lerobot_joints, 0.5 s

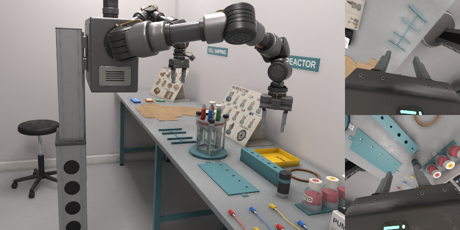R joints 107 36 -127 77 -67 20 75, 598 -390 236, -1 0 -100, 82 -57 -1, 57. L joints 121 43 -121 121 -71 15 97, 455 306 308, 0 0 -100, -92 -39 0, 60. Torso joints 810. Base. Camera -116 -1385 552, 30 92 -24, 95 -30 5
{"right_j1.pos": 107.5, "right_j2.pos": 36.1, "right_j3.pos": -127.3, "right_j4.pos": 77.0, "right_j5.pos": -66.9, "right_j6.pos": 20.0, "right_j7.pos": 75.0, "right_grip.pos": 52, "left_j1.pos": 121.5, "left_j2.pos": 43.2, "left_j3.pos": -121.0, "left_j4.pos": 121.3, "left_j5.pos": -71.2, "left_j6.pos": 14.9, "left_j7.pos": 97.3, "left_grip.pos": 54, "t1.pos": 810.3, "forward.pos": 0.0, "left.pos": 0.0, "turn_left.pos": 0.0}

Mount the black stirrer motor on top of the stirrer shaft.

{"right_j1.pos": 93.5, "right_j2.pos": 37.8, "right_j3.pos": -124.4, "right_j4.pos": 57.2, "right_j5.pos": -63.3, "right_j6.pos": 19.3, "right_j7.pos": 58.0, "right_grip.pos": 55, "left_j1.pos": 121.4, "left_j2.pos": 43.4, "left_j3.pos": -121.0, "left_j4.pos": 121.4, "left_j5.pos": -71.1, "left_j6.pos": 14.8, "left_j7.pos": 97.2, "left_grip.pos": 54, "t1.pos": 810.9, "forward.pos": 0.1, "left.pos": 0.0, "turn_left.pos": 0.0}
